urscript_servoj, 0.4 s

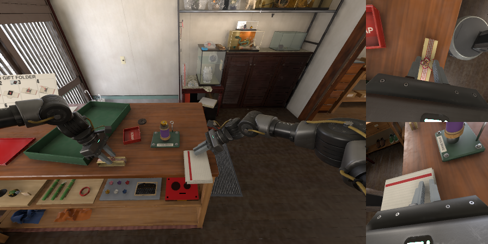R joints 87 16 -110 72 -27 39 -117, 576 25 37, -21 76 -61, 97 21 -7, 13. L joints 105 67 -115 107 -61 15 -128, 468 403 40, 6 -34 -94, -98 -19 0, 31. Torso joints 646. Base. Camera 135 15 555, 78 13 -62, 17 -99 0
servoj([1.5168, 0.2852, -1.9157, 1.2601, -0.4720, 0.6773, -2.0378]) # right
rq_move(224) # right
servoj([1.8261, 1.1761, -2.0150, 1.8658, -1.0720, 0.2568, -2.2375]) # left
rq_move(182) # left
set_torso([0.646])
set_base([0.000, 0.000, 0.0000])

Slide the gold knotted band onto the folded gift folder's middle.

servoj([1.5163, 0.2847, -1.9168, 1.2591, -0.4728, 0.6774, -2.0381]) # right
servoj([1.8814, 1.1740, -1.9831, 1.9027, -1.1318, 0.2828, -2.1889]) # left
rq_move(190) # left
